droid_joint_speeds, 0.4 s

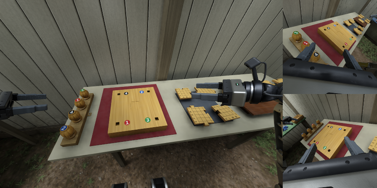R joints -4 35 34 131 -86 82 -21, 375 -256 1027, 58 72 -38, 73 -67 -16, 85. L joints -13 59 30 107 -65 73 -45, 406 343 998, 48 -75 -46, -79 -59 15, 85. Torso joints 389. Base. Camera 122 -9 1267, 73 -8 -68, -11 -99 0

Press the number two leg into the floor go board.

[0.66, 0.35, -0.91, -0.51, -0.62, -0.08, 0.07, 0.23, -0.55, -0.19, 0.01, 0.46, -0.81, -0.28, 0.14, 0.23, -0.003, 0.000, 0.000, 0.000]
